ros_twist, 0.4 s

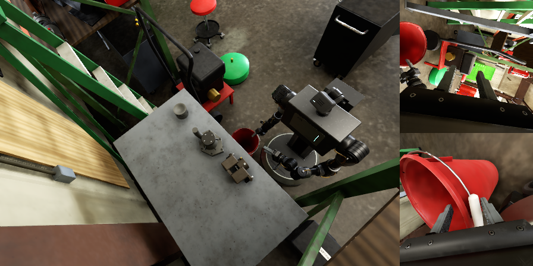R 138 -356 358, 53 -21 -82, -76 30 -57, 60. L 307 -117 810, 14 -96 -25, 4 -25 97, 45. Camera 792 135 2392, -11 -40 -91, -77 61 -18

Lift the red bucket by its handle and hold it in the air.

right_twist: {linear: {x: 0.001, y: -0.001, z: 0.105}, angular: {x: 0.00, y: 0.01, z: 0.00}}
right_gripper: {position: 0.055}
left_twist: {linear: {x: 0.000, y: 0.000, z: 0.000}, angular: {x: 0.00, y: 0.00, z: 0.00}}
left_gripper: {position: 0.045}
